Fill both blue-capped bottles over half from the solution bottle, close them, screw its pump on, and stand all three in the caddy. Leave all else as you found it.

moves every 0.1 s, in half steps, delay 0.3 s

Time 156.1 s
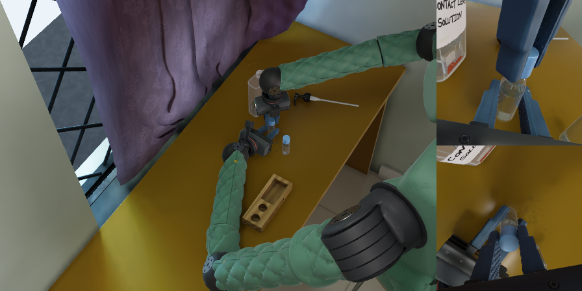C555 R521946583500600500599500511022e643856583 L523958585562531572576500435024e482904425

R502500498500618500500e493538479
R502500498500616500500
R502500498500616500500
R502500498500618500500
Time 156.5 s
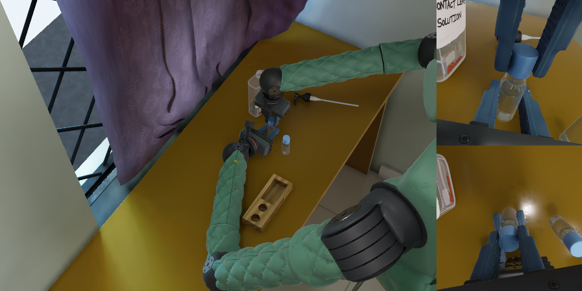C555 R521946583500600500575500433022e645863579 L523958585562531572576500435024e482904425

R502500498500618500500e492542471
R500500498500614500500
R500500498500616500500
R502500498500616502500
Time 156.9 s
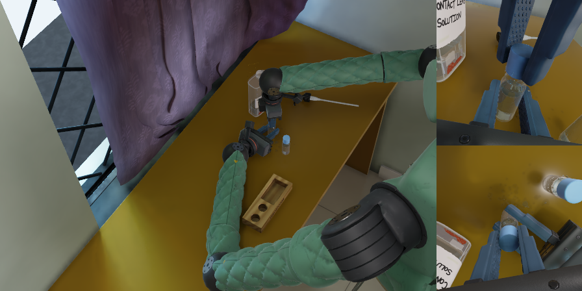C555 R521947583500600501500501400022e646871574 L523958585562531572576500434024e482904425

R502500498500616502500e491542465
R502500498500616502500
R500500498500616500500
R500500498500614500500
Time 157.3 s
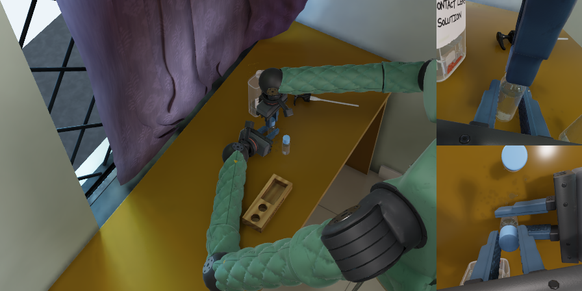C555 R521947583500600501427501432022e646880568 L523958585562531572576500435024e482904425

R500500498500614502500e481544456
R502500498500618502500
R502498498500616502500
R500498498500608500500e475540451
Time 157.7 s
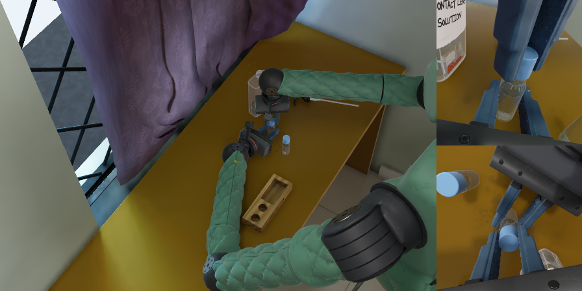C555 R521947583501600500400500508022e645889559 L523958585562531572576500435024e482904425

R500498498500568500500
R502498500500528500500
R502498500
hold
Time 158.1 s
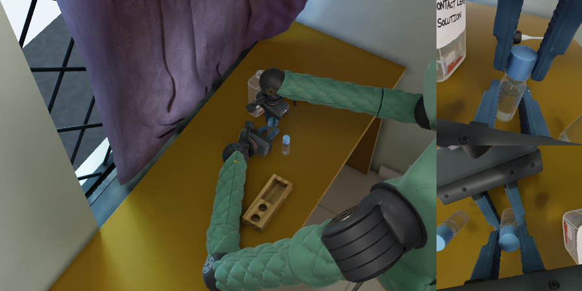C555 R521947583500600500431500573022e643898549 L523958585562531572576500435024e482904425

R502498500500500500514
hold
hold
hold
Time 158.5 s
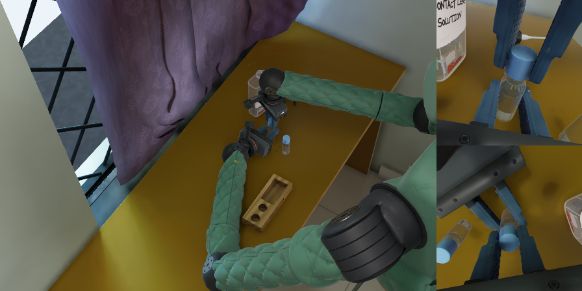C555 R521947583500600500448500586022e642900548 L523958585562531572576500435024e482904425

R500496498502492500500
R500496498502452500500
R500496498500410500500
R502496500500390500500e504452554
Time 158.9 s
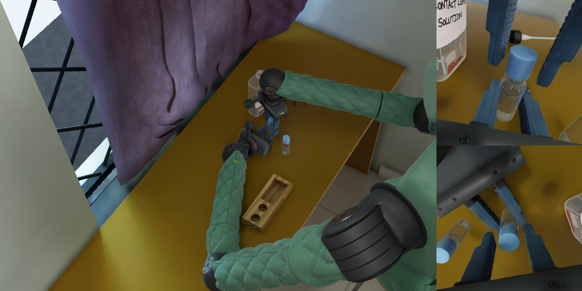C555 R521947583500600500448500586036e643900548 L523958585562531572576500435024e482904425

R502498498500386500500
R502498500500384500500
R502496498498384500500e494452543
R502496500498386498500
